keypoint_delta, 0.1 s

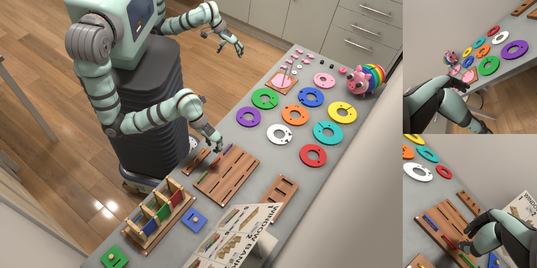R 16 899 571, -1 100 0, 78 1 -62, 16, tips 13 25 105, 18 54 105, 3 54 106. L 99 884 1043, 0 100 0, -96 0 28, 81, tips 13 10 103, 18 -89 104, 3 -90 105. Base. Camera 1023, -2 82 57, 100 3 0

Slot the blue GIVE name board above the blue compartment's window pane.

R535521527499501503506500497t500499500i500500500m500500500 L500500500 B500500500
